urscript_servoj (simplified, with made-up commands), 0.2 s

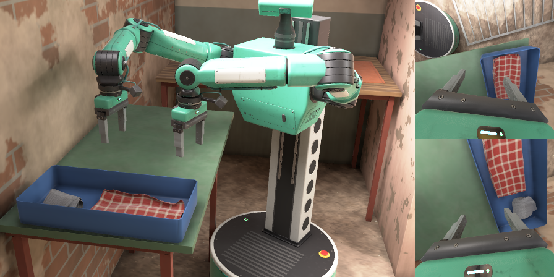R joints 114 23 -112 66 -65 87 -71, 727 -171 194, 2 1 -100, 95 32 2, 90. L joints 115 18 -107 80 -66 86 155, 642 52 189, 1 1 -100, 99 13 1, 90. Torso joints 523. Base. Camera 1527 811 731, -72 -56 -41, -62 78 2
right: servoj([1.9882, 0.3963, -1.9608, 1.1466, -1.1374, 1.5172, -1.2334])
right: rq_move(46)
left: servoj([2.0028, 0.3098, -1.8714, 1.3985, -1.1498, 1.4949, 2.7099])
left: rq_move(46)
set_torso([0.523])
set_base([0.000, 0.000, 0.0000])

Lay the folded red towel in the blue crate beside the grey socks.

right: servoj([2.0000, 0.4121, -1.9586, 1.1661, -1.1335, 1.5274, -1.2188])
left: servoj([2.0125, 0.3192, -1.8641, 1.4136, -1.1451, 1.5043, 2.6944])
